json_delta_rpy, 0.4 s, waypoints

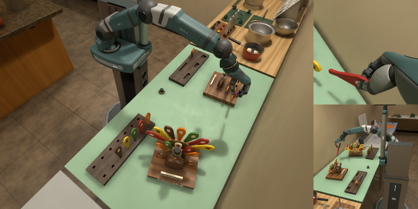R 80 764 256, 12 6 -99, -11 99 4, 2, tips 15 38 125, 21 56 125, 4 54 126. Base. Camera 763 716 920, -53 -29 -80, -49 87 1

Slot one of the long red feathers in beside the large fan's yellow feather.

{"arm": {"position": {"x": 1.1, "y": 0.8, "z": 0.0}, "rotation": {"roll": 0.0, "pitch": 0.2, "yaw": 0.0}, "grip": 0.00, "thumb": {"thumb_x": 1.3, "thumb_y": 19.9, "thumb_z": -7.3}, "index": {"index_x": -0.4, "index_y": -11.5, "index_z": -4.6}, "middle": {"middle_x": 0.7, "middle_y": -7.7, "middle_z": -4.5}}, "base": {"forward": -50.0, "left": 0.1, "turn_left": -0.2}}
